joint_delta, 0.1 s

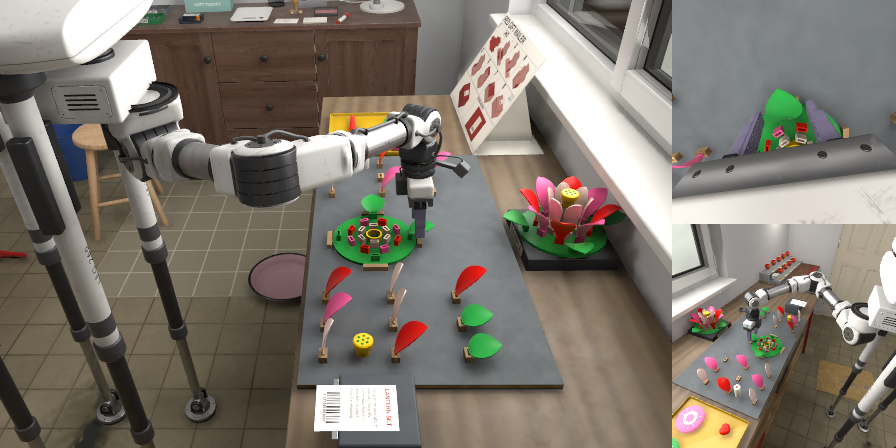R joints 49 103 -96 103 100 -79 53, 751 22 61, 5 0 -100, 0 -100 0, 59. Torso joints 531. Base. Camera 628 -945 733, -4 82 -57, 100 3 -3

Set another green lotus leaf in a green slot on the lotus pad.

R508514520493519483488500 B500500500
